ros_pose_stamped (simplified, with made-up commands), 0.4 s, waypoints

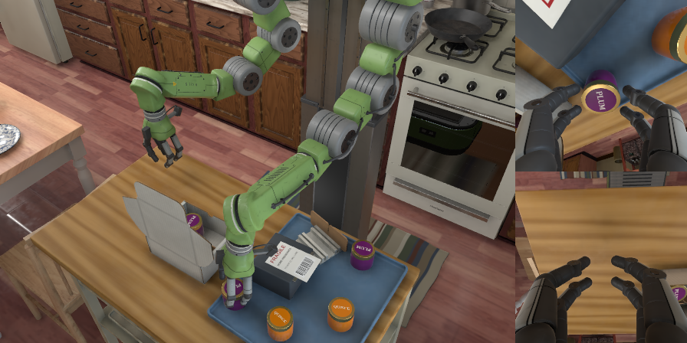R 426 -298 123, 0 0 -100, 0 100 0, 30, tips 18 -23 146, 18 23 146, -18 23 147, -18 -23 147. L 634 126 64, 13 -11 -99, 64 77 -1, 61, tips 18 39 146, 18 -38 147, -18 -39 147, -18 39 147. Base. Camera 1086 593 1004, -58 -47 -67, -60 80 -4
right_pose: {position: {x: 0.4262, y: -0.2982, z: 0.1234}, orientation: {x: 0.001, y: -1.000, z: 0.000, w: 0.001}}
right_gripper: {position: 0.0296}
right_thumb: {thumb_x: 0.0184, thumb_y: -0.0228, thumb_z: 0.1462}
right_index: {index_x: 0.0184, index_y: 0.0228, index_z: 0.1464}
right_middle: {middle_x: -0.0184, middle_y: 0.0231, middle_z: 0.1468}
right_ring: {ring_x: -0.0184, ring_y: -0.0225, ring_z: 0.1467}
left_pose: {position: {x: 0.6342, y: 0.1258, z: 0.0642}, orientation: {x: 0.341, y: 0.936, z: -0.032, w: 0.080}}
left_gripper: {position: 0.0611}
left_thumb: {thumb_x: 0.0182, thumb_y: 0.0386, thumb_z: 0.1464}
left_index: {index_x: 0.0184, index_y: -0.0385, index_z: 0.1467}
left_middle: {middle_x: -0.0184, middle_y: -0.0386, middle_z: 0.1468}
left_ring: {ring_x: -0.0184, ring_y: 0.0386, ring_z: 0.1465}
base: {forward: 0.0000, left: 0.0000, turn_left: 0.000}

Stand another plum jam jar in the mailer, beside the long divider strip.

right_pose: {position: {x: 0.4260, y: -0.2988, z: 0.1232}, orientation: {x: 0.001, y: -1.000, z: 0.001, w: 0.001}}
right_gripper: {position: 0.0303}
right_thumb: {thumb_x: 0.0184, thumb_y: -0.0230, thumb_z: 0.1460}
right_index: {index_x: 0.0184, index_y: 0.0234, index_z: 0.1463}
right_middle: {middle_x: -0.0184, middle_y: 0.0235, middle_z: 0.1464}
right_ring: {ring_x: -0.0184, ring_y: -0.0227, ring_z: 0.1463}
left_pose: {position: {x: 0.6342, y: 0.1262, z: 0.0590}, orientation: {x: 0.341, y: 0.936, z: -0.031, w: 0.082}}
left_gripper: {position: 0.0576}
left_thumb: {thumb_x: 0.0182, thumb_y: 0.0356, thumb_z: 0.1464}
left_index: {index_x: 0.0184, index_y: -0.0355, index_z: 0.1467}
left_middle: {middle_x: -0.0184, middle_y: -0.0356, middle_z: 0.1468}
left_ring: {ring_x: -0.0184, ring_y: 0.0356, ring_z: 0.1465}
base: {forward: 0.0007, left: -0.0001, turn_left: -0.001}
